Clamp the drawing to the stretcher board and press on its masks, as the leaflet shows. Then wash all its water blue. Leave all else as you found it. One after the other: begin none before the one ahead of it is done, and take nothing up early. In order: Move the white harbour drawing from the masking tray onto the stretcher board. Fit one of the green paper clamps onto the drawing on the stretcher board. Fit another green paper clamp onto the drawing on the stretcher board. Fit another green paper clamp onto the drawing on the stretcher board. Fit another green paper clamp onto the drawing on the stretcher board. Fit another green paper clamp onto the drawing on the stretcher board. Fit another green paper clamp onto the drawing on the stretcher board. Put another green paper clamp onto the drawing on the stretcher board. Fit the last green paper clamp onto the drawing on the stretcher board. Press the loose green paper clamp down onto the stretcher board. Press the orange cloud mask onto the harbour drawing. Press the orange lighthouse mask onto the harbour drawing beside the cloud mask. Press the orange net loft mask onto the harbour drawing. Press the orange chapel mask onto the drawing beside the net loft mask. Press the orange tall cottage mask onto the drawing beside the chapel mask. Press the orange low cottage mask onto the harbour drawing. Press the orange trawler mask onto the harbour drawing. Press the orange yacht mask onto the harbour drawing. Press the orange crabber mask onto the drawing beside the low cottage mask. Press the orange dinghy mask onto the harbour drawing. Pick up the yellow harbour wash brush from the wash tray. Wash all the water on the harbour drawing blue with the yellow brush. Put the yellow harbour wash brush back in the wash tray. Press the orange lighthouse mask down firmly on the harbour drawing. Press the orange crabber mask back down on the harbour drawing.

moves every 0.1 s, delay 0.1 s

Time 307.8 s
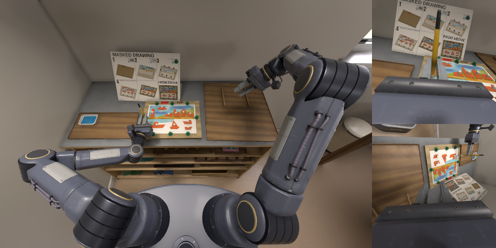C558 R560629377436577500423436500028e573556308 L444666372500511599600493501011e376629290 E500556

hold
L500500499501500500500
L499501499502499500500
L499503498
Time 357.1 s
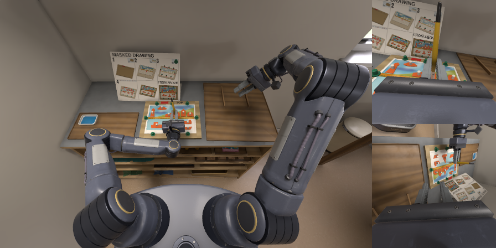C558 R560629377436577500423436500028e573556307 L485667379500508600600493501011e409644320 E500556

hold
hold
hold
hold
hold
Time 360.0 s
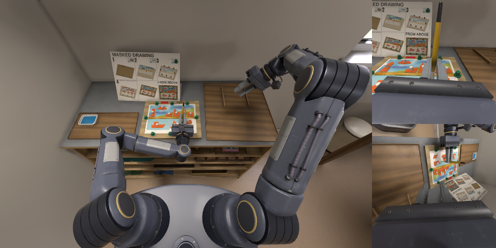C558 R560629377436576500424436500028e573556307 L495670376499507600600507501011e421646325 E500556

L489501499
L486501499
L484501499
L485501499500500500500
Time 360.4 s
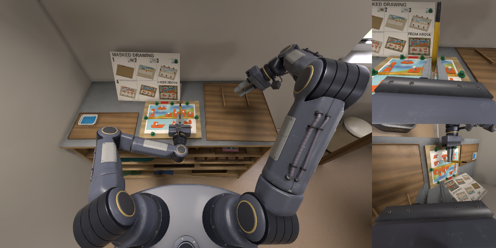C558 R560629377436576500424436500028e573556308 L490670376499506600600506501011e416645324 E500556

L486501499500500494500
L487500500500499489500
L491497501500499491500
L497494500
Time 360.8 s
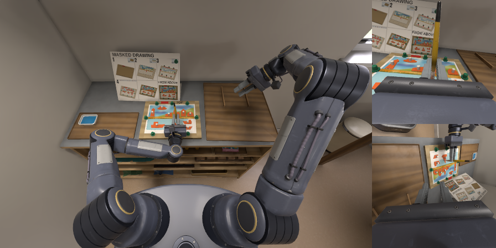C558 R560629377436576500424436500028e573556308 L486670376499506600600496501011e412646321 E500556

L503494495500500499500
L506498490500500498500
L504502491
L502505494
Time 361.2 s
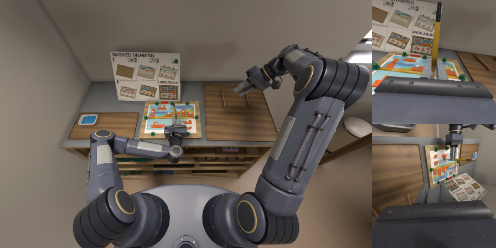C558 R560629377436577500423436500028e573556307 L487669373499506600600493501011e412647321 E500556

L503504497
L506502499
L511501499
L515501499
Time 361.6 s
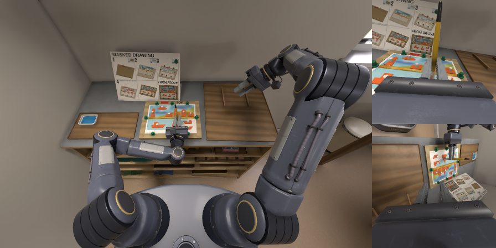C558 R560629377436577500423436500028e573556308 L489670373499506600600494502011e414648321 E500556

L517501499
L517501499
L517501499
L517501500
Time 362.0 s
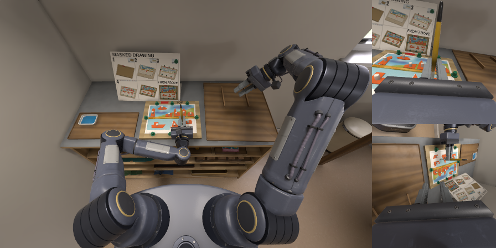C558 R560629377436577500423436500028e573556308 L496670373499505600600494502011e420650323 E500556

L518501499
L518501499
L517501499
L516501499e516500504
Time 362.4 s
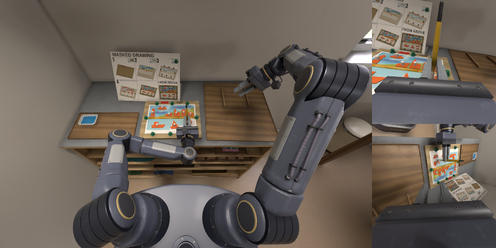C558 R560629377436577500423436500028e573556308 L504670373499505600600494502011e428652325 E500556

L516501499e517494507
L517501499499501500500e519489510
L515501499499501506500e519487510
L512500499500500511500
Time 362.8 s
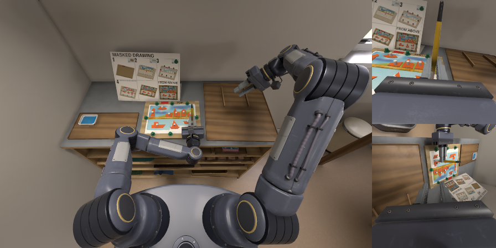C558 R560629377436577500423436500028e573556308 L510670373499506600600495501011e434650328 E500556

L507495501499500508500
L502488502
L495479500
L488476498501499500500
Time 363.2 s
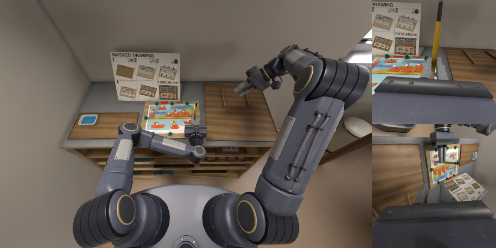C558 R560629377436576500424436500028e573556307 L511666374499507600600505501011e437645330 E500556

L471484500501496500500
L454494502501493500500
L446498503500492499500
L444499503500492499500e457502485
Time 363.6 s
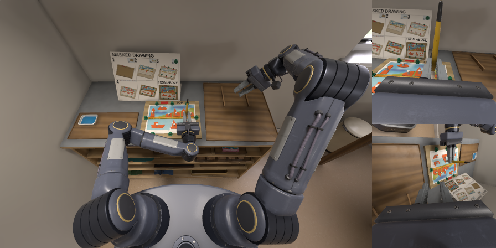C558 R560629377436576500424436500028e573556307 L495662374491506599600504509011e425642328 E500556

L444499503501492499500
L444499503501492500500
L445499503500492500500
L445500503500492499500
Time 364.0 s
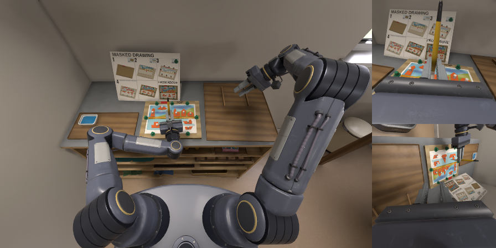C558 R560629377436576500424436500028e573556307 L471661376480506598598504520011e407641321 E500556

L445500503501492499500
L445499502501492500500
L445499502500493500500
L445499503500493499500
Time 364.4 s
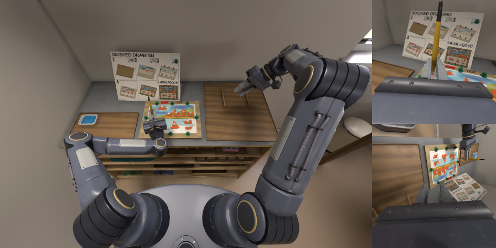C558 R560629377436576500424436500028e573556307 L451661378470506595595503530011e396638313 E500556

L446499503500492499500
L446500503500492499500e477485476
L446500503500492500500
L444499502500492500500
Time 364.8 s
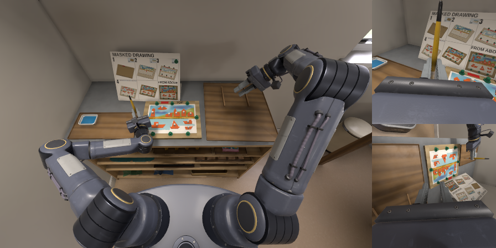C558 R560629377436577500423436500028e573556308 L427662379460506591592502540011e384632302 E500556

L446499502500493499500
L445499503501493499500
L445499503501492500500
L446499502500492500500
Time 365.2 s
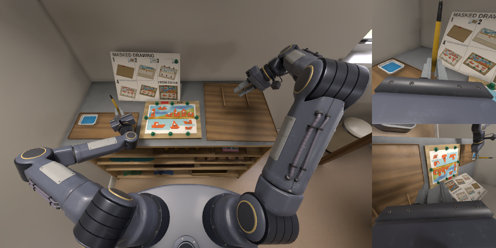C558 R560629377436577500423436500028e573556308 L404662381450506586587500550011e376626291 E500556

L451498502500493499500
L459499501500494499500
L476499500
L493499499
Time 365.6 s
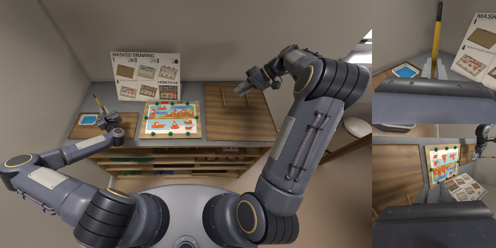C558 R560629377436577500423436500028e574556308 L384662382442507581581500558011e372622283 E500556

L500499499
hold
hold
hold
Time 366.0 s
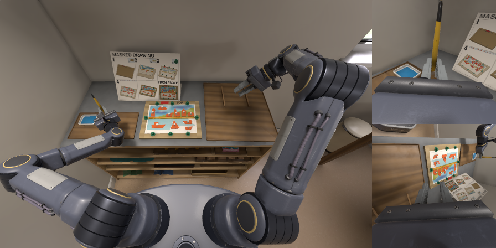C558 R560629377436577500423436500028e573556308 L384662382442507581581500558011e371622283 E500556

L502499499
hold
L502499500
hold
hold
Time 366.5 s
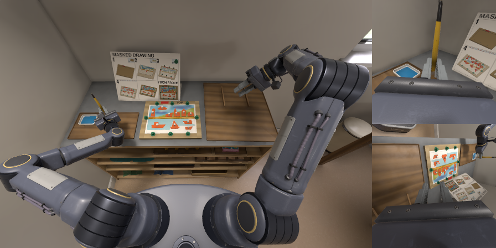C558 R560629377436577500423436500028e573556308 L385662382442507581581500558011e372622283 E500556

hold
L487500499
L474501499
L463501500
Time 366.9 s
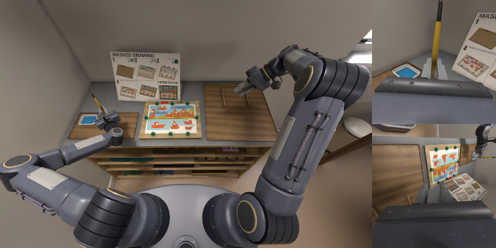C558 R560629377436577500423436500028e573556308 L383662382442507581581500558011e371622282 E500556

L460501500
L458502500
L458502500
L460504500
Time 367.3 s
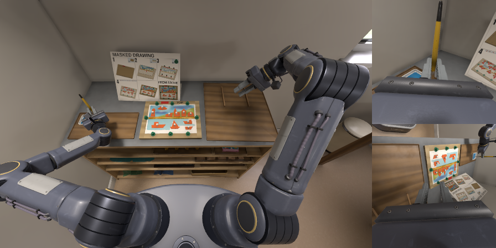C558 R560629377436577500423436500028e573556308 L363663383442507581581500558011e369619274 E500556

L464507500
L477515499
L491521499
L499518498
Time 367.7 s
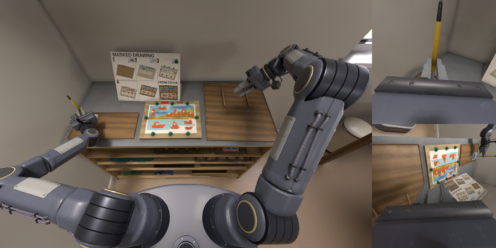C558 R560629377436577500423436500028e574556308 L351667384442507581581500558011e368621272 E500556

L503511499
L509505503
L514501507e503502511
L511500506e503501511
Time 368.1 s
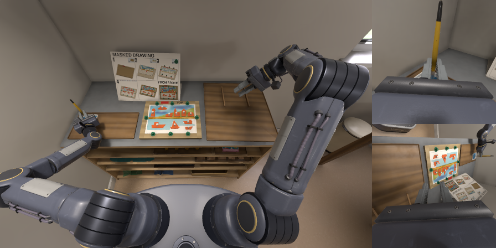C558 R560629377436577500423436500028e574556308 L352673384442506581581500558011e369626273 E500556

L504501502e501499504
L496501495
L489500490
L483500486
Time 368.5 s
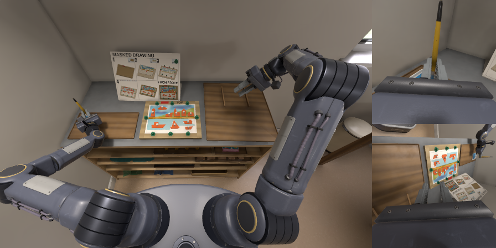C558 R560629377436577500423436500028e573556308 L353673385442506581581500558011e369625274 E500556

L483500487
L490500491
L498500497
L507500503
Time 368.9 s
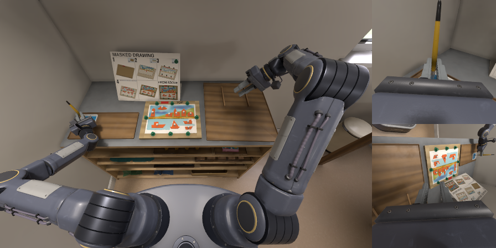C558 R560629377436577500423436500028e573556308 L347673381442506581581500558011e368624270 E500556

L513500508
L518500512
L517500511
L512500507
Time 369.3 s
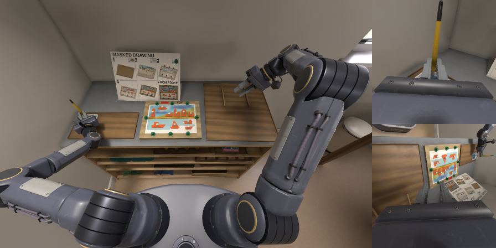C558 R560629377436577500423436500028e573556308 L351673384442506581581500558011e369625274 E500556

L505500501
L495500495
L488500490
L483500486
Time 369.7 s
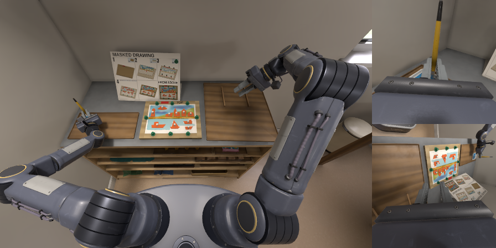C558 R560629377436577500423436500028e573556308 L352673384442506581581500558011e369625273 E500556

L484500487
L489500492
L497500497
L506500503
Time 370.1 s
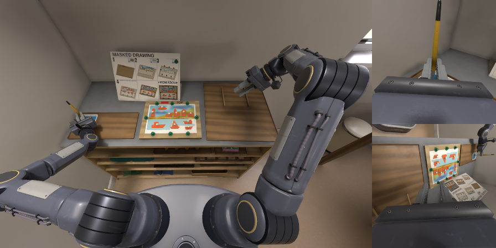C558 R560629377436577500423436500028e573556308 L347673381442506581581500558011e368624270 E500556

L513500508
L518500512
L518500511
L512500507
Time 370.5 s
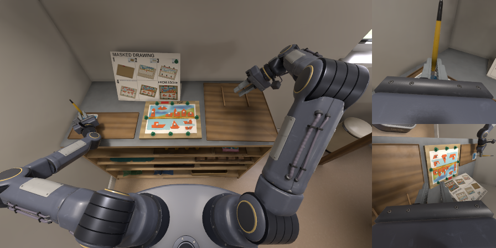C558 R560629377436577500423436500028e573556308 L351673384442506581581501558011e369625274 E500556

hold
L496500496
L489500491
L483500487
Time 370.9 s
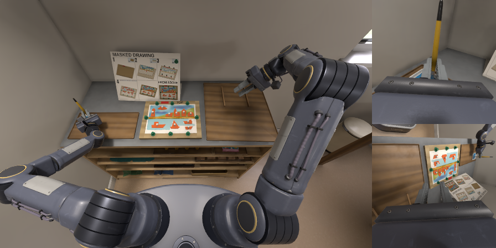C558 R560629377436577500423436500028e573556308 L353673385442506581581500558011e369625274 E500556

L483500486
L490500491
L497500497
L506500504
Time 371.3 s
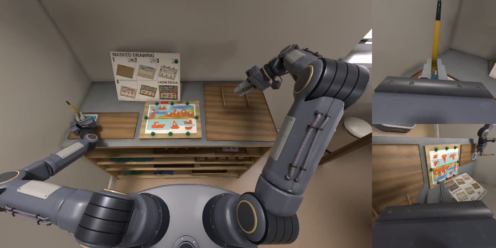C558 R560629377436577500423436500028e573556308 L347673381442506581582499558011e368624270 E500556

L513500509
L518500512
L519500511
L513500507
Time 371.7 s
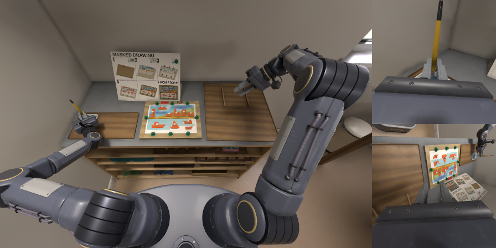C558 R560629377436577500423436500028e573556308 L351673384441506581581501559011e369625274 E500556

L504500502
L495500496
L489500491
L490500492
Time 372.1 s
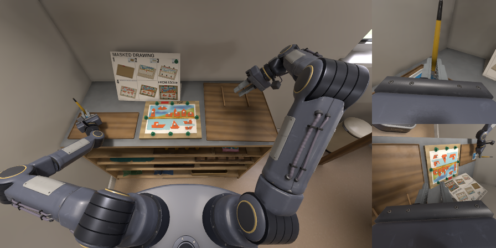C558 R560629377436577500423436500028e573556308 L353673385442506581581500558011e369625273 E500556

hold
hold
hold
L500487499
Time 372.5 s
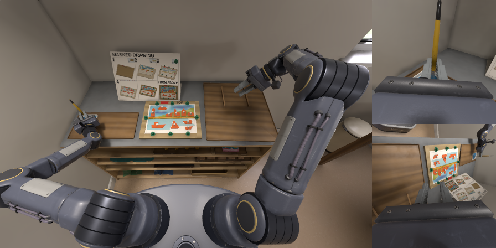C558 R560629377436577500423436500028e573556308 L351673383442506581581500558011e369625273 E500556

L502475498
L513470499500501500500
L527477499500503501500
L542486499501505501500
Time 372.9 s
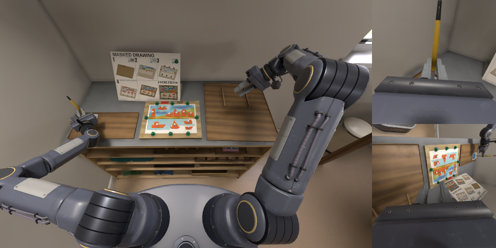C558 R560629377436577500423436500028e574556308 L353666383442507581582500558011e368619272 E500556

L553494498501506501500e503500511
L558498498500506501500
L557499498500506501500
L556499498500506501500
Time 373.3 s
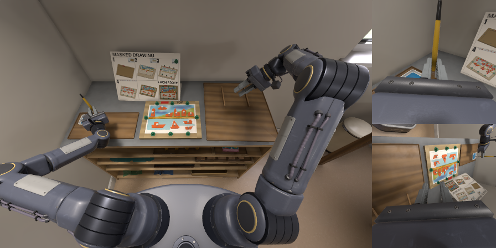C558 R560629377436577500423436500028e573556308 L373662382449506586586501551011e369618275 E500556

L557499498500506501500
L558499498500506501500
L557499497500506500500
L558499497500507500500
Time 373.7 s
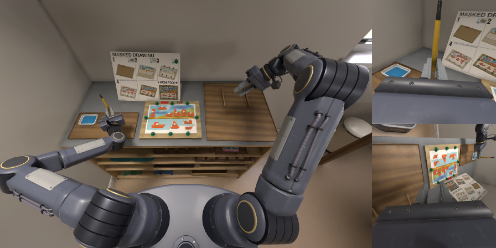C558 R560629377436577500423436500028e573556308 L397662382456506590590502544011e371622282 E500556

L557500498500507501500
L557500498500506501500
L558499498500506501500
L557499498500506501500e525514533
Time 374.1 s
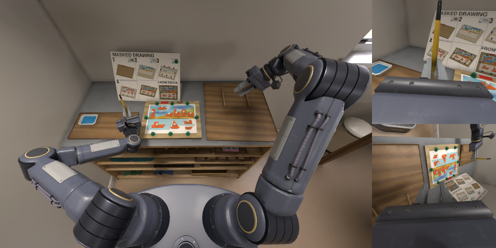C558 R560629377436577500423436500028e573556308 L425662381466506594594503534011e380631297 E500556

L557499497500506501500
L556499497500506500500
L556499497500506500500
L556499498500507501500
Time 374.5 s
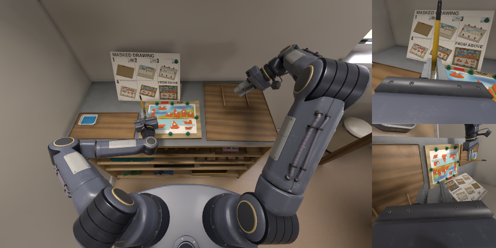C558 R560629377436577500423436500028e573556308 L449662380475506597597504525011e392637310 E500556

L556500498500507501500
L557499497500506501500
L555499497500506501500
L556499497500507500500
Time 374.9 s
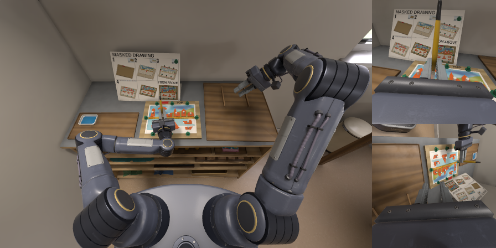C558 R560629377436577500423436500028e573556307 L470663379482506598598506517011e404642318 E500556

L556499498500506500500e544505520
L557499497500506500500
L554500497500506501500
L551502497500506501500
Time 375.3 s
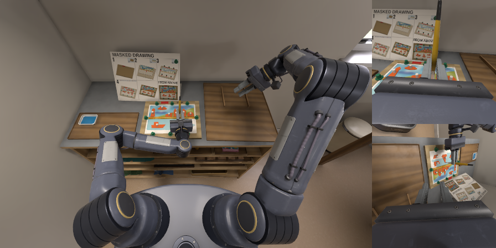C558 R560629377436577500423436500028e573556307 L494662378491506599599506509011e423645327 E500556

L544505498500506500500
L527513498
L510519498e511503501
L501513499e504497502
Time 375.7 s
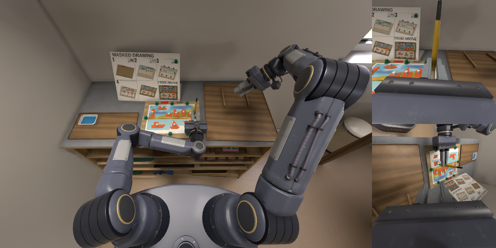C558 R560629377436576500424436500028e573556307 L513667378498506600600507501011e438648329 E500556

L498504500e500498501
hold
hold
hold
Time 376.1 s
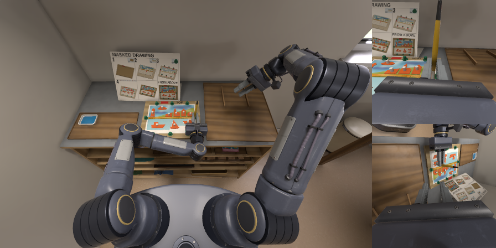C558 R560629377436576500424436500028e573556307 L513669378499506600600507501011e439647329 E500556

hold
L498499498
hold
L498499499
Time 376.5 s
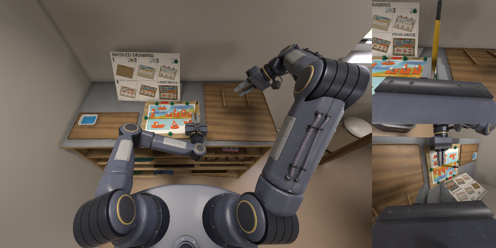C558 R560629377436576500424436500028e573556307 L513669377499506600600507501011e438647329 E500556

hold
hold
hold
L501500498
